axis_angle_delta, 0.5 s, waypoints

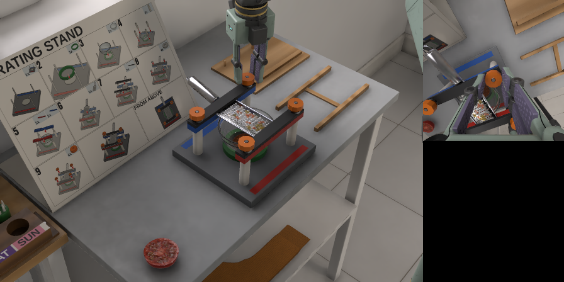R 614 191 144, 0 0 -100, -16 -99 0, 29. Base. Camera -204 772 882, 63 -38 -68, -51 -86 0

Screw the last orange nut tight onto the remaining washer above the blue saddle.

position: 0.0 0.0 0.0; rotation: 0.00 0.00 -1.00 56.7; gripper: 2.1
base: 0.0 0.0 0.0
